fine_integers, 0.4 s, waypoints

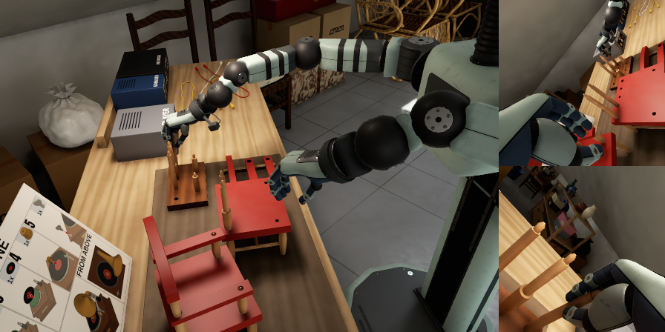R 744 -293 123, 32 -3 -95, 94 -12 32, 5, tips 12 28 105, 20 43 105, 5 47 105, -8 34 55. L 520 187 285, 15 -14 -98, -70 68 -21, 20, tips 13 -23 105, 18 -56 106, 4 -56 105, -10 -56 102. Base. Camera 663 666 714, -11 -80 -59, -98 18 -6
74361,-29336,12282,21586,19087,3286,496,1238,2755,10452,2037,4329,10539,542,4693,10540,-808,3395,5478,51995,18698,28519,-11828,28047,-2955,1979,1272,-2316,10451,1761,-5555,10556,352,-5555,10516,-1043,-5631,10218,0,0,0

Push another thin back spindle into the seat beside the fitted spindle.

74363,-29305,12432,21584,19089,3294,0,1361,3590,10221,1937,3929,10439,542,4193,10340,-808,3395,5178,51994,18692,28521,-11828,28049,-2958,2032,1273,-2322,10454,1759,-5575,10560,349,-5636,10538,-1047,-5655,10223,4,5,0
